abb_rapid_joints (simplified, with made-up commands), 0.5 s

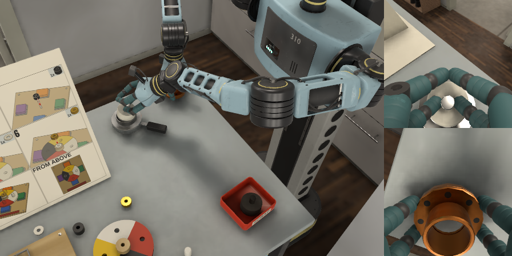R joints 98 72 -111 135 -98 78 -144, 342 -237 26, 0 0 -100, 89 46 0, 59, tips 19 -37 131, 19 38 131, -19 39 131, -19 -37 131. L joints 101 -3 -114 84 -132 36 -14, 536 -200 99, 57 -54 -62, -69 -73 0, 0, tips 19 7 130, 19 -6 130, -19 -14 131, -19 14 131. Torso joints 700. Camera 796 586 945, -35 -54 -77, -85 52 2
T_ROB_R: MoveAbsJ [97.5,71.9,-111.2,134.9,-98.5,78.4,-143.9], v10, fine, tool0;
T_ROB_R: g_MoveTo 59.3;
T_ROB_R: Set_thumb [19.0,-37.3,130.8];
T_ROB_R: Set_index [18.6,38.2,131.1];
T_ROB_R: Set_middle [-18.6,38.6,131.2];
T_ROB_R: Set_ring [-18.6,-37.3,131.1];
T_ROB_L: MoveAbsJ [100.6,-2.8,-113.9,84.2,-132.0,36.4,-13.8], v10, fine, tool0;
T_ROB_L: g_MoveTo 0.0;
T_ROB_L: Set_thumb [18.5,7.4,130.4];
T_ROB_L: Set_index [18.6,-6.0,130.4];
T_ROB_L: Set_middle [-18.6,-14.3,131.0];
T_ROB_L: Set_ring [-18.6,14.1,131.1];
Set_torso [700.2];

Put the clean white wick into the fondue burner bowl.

T_ROB_R: MoveAbsJ [97.6,71.9,-111.1,134.9,-98.4,78.5,-143.8], v10, fine, tool0;
T_ROB_R: g_MoveTo 44.3;
T_ROB_R: Set_thumb [18.5,-8.2,124.6];
T_ROB_R: Set_index [19.6,-7.6,113.2];
T_ROB_R: Set_middle [-17.6,-8.4,113.2];
T_ROB_R: Set_ring [-18.6,7.7,113.2];
T_ROB_L: MoveAbsJ [102.0,-6.6,-114.8,77.6,-116.1,35.9,-26.0], v60, fine, tool0;
T_ROB_L: Set_thumb [18.5,6.4,128.9];
T_ROB_L: Set_index [18.6,-3.4,129.2];
T_ROB_L: Set_middle [-18.6,-8.6,128.9];
T_ROB_L: Set_ring [-18.6,8.3,129.0];
